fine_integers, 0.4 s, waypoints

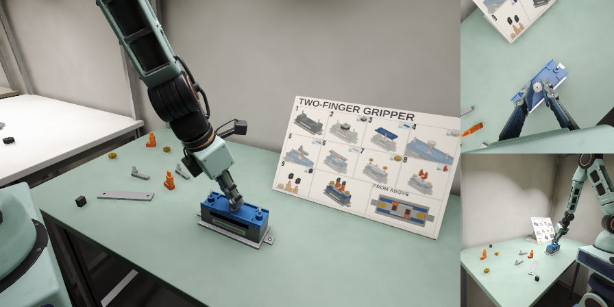R 444 -12 99, 42 -8 -90, -18 -98 0, 21. Base. Camera 123 -346 460, 60 65 -47, 74 -67 1
44428,-1226,9858,30134,-2771,6813,2093,0,0,0

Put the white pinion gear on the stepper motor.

44449,-1293,8546,30113,-2776,6947,952,0,-1,0
